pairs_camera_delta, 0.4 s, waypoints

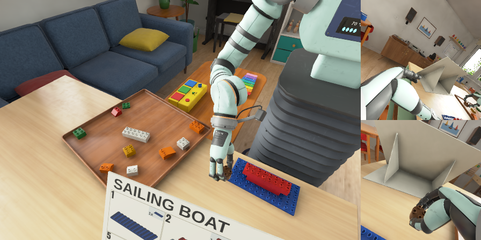R 119 135 506, 29 83 48, -61 55 -57, 24, tips 13 22 104, 17 58 105, 3 59 105. L 562 205 357, -89 -19 42, 43 -66 61, 81, tips 13 10 103, 18 -89 104, 3 -89 105. Base. Camera 549, 0 -71 -70

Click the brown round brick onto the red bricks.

R: position x=+112 y=-6 z=+2 rotation rx=+0.1 ry=-16.3 rz=-16.1 grip=-15 thumb thumb_x=+2 thumb_y=+26 thumb_z=-10 index index_x=+0 index_y=-17 index_z=-6 middle middle_x=+1 middle_y=-8 middle_z=-3 | L: position x=+0 y=+0 z=+0 rotation rx=-0.1 ry=+0.0 rz=+0.0 | base forward=+0 left=+0 turn_left=+0.0
